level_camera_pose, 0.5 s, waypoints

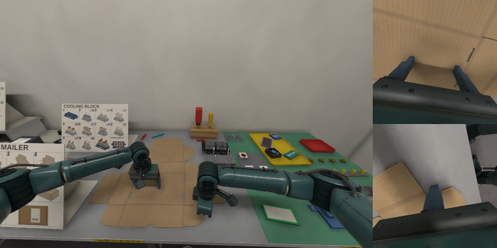R 70 531 251, 2 100 0, -23 0 -97, 0. L -176 529 351, 0 100 1, -100 0 1, 90. Base. Camera 544, 0 50 87, 100 0 0
R517633313502600500477500403000 L456632338500600501400500501090 B500500500

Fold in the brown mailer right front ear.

R513624313500600500478500403000 L456636338500600501400500501090
